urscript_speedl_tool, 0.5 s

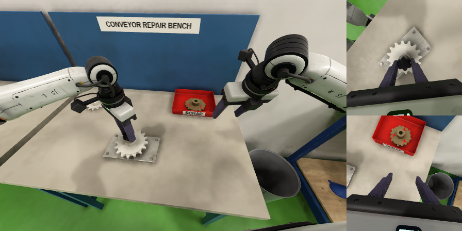R 200 331 340, -3 93 37, 100 0 10, 76. L -175 401 294, 0 100 0, -74 0 67, 40. Base. Head -9 45. Camera 497, 0 71 71, 100 0 0

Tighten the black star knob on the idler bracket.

speedl(in_tool([0.000, 0.000, 0.000, 0.00, 0.00, 0.00]), a=5) # right
rq_move(103) # right
speedl(in_tool([0.000, 0.000, -0.001, 0.00, 0.00, 0.04]), a=5) # left
rq_move(139) # left
set_base([0.000, 0.000, 0.000])
set_head([0.00, 0.00])
